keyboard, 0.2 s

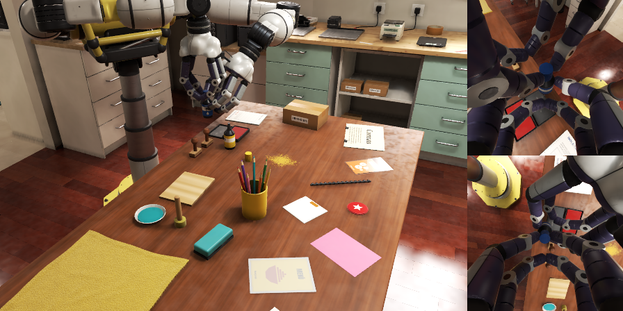R -133 554 1446, 0 100 0, 96 0 -29, 19, tips 29 -22 234, 29 22 233, -29 11 230, -29 -9 229. L -101 622 1485, -59 73 -34, -50 0 87, 35, tips 29 31 234, 29 -29 234, -29 -10 227, -29 10 227. Camera 739, -2 50 87, 100 3 0

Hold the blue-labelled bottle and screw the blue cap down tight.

R> a6 r1 w4 e14 x15 thumb 0 -4 1 index 0 3 1 middle 0 3 1 ring 0 -4 2 L> x14
